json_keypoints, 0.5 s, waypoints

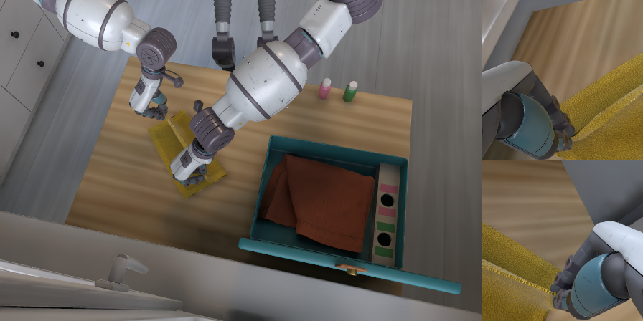R 636 -258 844, -10 19 -98, 49 -84 -22, 0, tips 20 50 153, 31 63 155, 8 58 153. L 834 -130 837, -10 19 -98, -48 85 22, 0, tips 19 -48 154, 30 -61 154, 5 -63 154. Camera 1217 38 1873, -37 -4 -93, 0 100 -4
{"right": {"points": [648.6, -281.2, 960.8, 631.1, -249.6, 845.9, 640.9, -266.5, 841.5], "thumb": [20.4, 49.9, 153.4], "index": [31.3, 63.0, 155.1], "middle": [7.7, 57.5, 153.0]}, "left": {"points": [845.6, -153.2, 954.0, 829.0, -121.5, 839.1, 838.6, -138.4, 834.7], "thumb": [19.3, -48.3, 153.8], "index": [30.1, -60.7, 154.3], "middle": [5.1, -62.5, 154.4]}}

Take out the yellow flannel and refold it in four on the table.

{"right": {"points": [660.4, -303.2, 925.7, 642.1, -268.3, 811.9, 651.8, -285.1, 806.9], "thumb": [25.9, 86.2, 136.4], "index": [27.8, 38.2, 143.4], "middle": [7.1, 49.2, 148.3]}, "left": {"points": [856.8, -171.5, 924.0, 838.6, -135.7, 810.5, 848.3, -152.9, 805.3], "thumb": [26.2, -85.7, 137.1], "index": [28.1, -37.2, 143.6], "middle": [6.7, -50.9, 148.4]}}
